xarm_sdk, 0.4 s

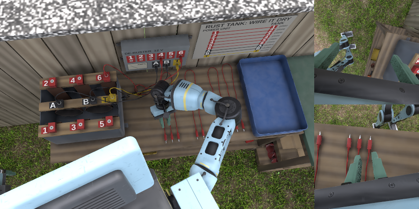R 378 -333 856, -51 11 -85, 5 99 10, 22. L 356 317 1101, 0 -1 -100, 93 -36 0, 110. Base. Camera 123 -149 2075, 28 -15 -95, -45 -89 1
right.set_servo_cartesian([378.0, -333.1, 855.6, 173.3, -31.0, -179.5])
right.set_gripper_position(171)
left.set_servo_cartesian([355.8, 317.3, 1100.8, 179.8, 0.3, 68.7])
left.set_gripper_position(850)
base.move(0.0, 0.0, 0.0)

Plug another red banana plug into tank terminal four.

right.set_servo_cartesian([367.1, -329.2, 823.9, 180.3, -33.3, -199.4])
left.set_servo_cartesian([355.8, 317.4, 1101.2, 179.8, 0.3, 68.7])
base.move(0.2, -0.1, 0.0)
